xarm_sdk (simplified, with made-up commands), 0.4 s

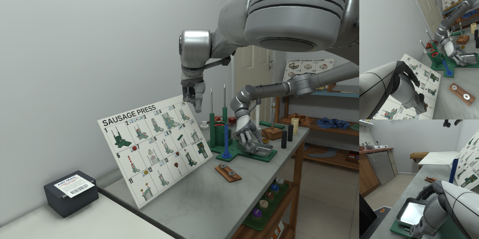R 492 -2 779, -61 0 -79, 0 100 0, 72, tips 12 8 134, 26 92 135, 7 100 136, -11 47 61. L 582 303 1002, 0 0 -100, -71 70 0, 11, tips 17 -31 122, 18 -70 123, 7 -47 80, -11 -43 71. Base. Camera 146 897 1202, 63 -72 -30, -77 -64 -7
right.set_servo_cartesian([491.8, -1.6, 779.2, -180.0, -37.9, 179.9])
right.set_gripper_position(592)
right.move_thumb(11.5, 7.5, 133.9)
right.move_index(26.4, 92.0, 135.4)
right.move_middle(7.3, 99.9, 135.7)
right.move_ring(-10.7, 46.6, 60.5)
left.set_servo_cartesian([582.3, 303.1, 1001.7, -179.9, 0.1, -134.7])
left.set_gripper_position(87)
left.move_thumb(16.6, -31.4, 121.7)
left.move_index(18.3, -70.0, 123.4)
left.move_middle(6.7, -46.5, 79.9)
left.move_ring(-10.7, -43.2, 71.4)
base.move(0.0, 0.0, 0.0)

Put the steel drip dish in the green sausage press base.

right.set_servo_cartesian([491.3, -1.8, 778.7, -179.7, -37.9, 179.8])
right.set_gripper_position(626)
right.move_thumb(11.4, 5.6, 133.9)
right.move_index(26.6, 95.2, 135.4)
right.move_middle(7.4, 101.5, 135.6)
left.set_servo_cartesian([582.3, 303.1, 1001.6, -180.0, 0.1, -134.7])
left.move_thumb(16.4, -31.4, 121.7)
left.move_index(18.2, -69.8, 123.3)
left.move_middle(6.7, -46.6, 80.1)
left.move_ring(-10.6, -43.2, 71.5)
base.move(0.0, -0.1, 0.0)
